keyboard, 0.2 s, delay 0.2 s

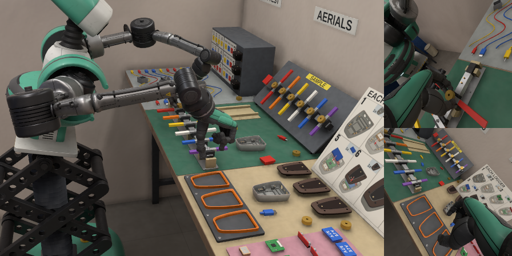R 69 498 940, 0 100 0, 75 0 66, 32, tips 15 14 125, 15 79 125, 7 44 74, -10 40 66, -21 39 59. L -21 597 1489, -1 100 -1, 97 1 -23, 18, tips 16 -31 124, 24 -64 125, 7 -65 125, -10 -43 56, -22 -41 51. Base. Camera 670, 1 42 91, 100 -4 0

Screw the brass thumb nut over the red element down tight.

R> x1 L> r1 q20 z7 thumb 0 3 0 index 0 -3 0 middle 0 -2 0
